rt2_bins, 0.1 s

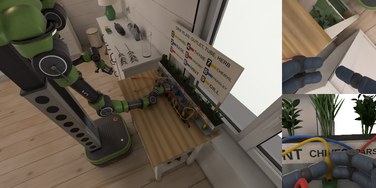R 688 -121 826, 100 0 8, 0 -100 5, 2, tips 0 -10 125, 12 9 130, -12 10 130. L 271 210 840, 44 -21 -87, -52 73 -44, 17, tips 0 18 130, 12 -17 130, -12 -17 130. Base. Camera 244 -739 1608, 18 62 -77, 92 -38 -9

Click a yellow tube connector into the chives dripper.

0 128 128 126 128 128 128 255 128 128 128 128 128 128 128 128 128 128 128 128 128 128 128 219 128 128 128 128 128 128 128 128 128 128 128 128
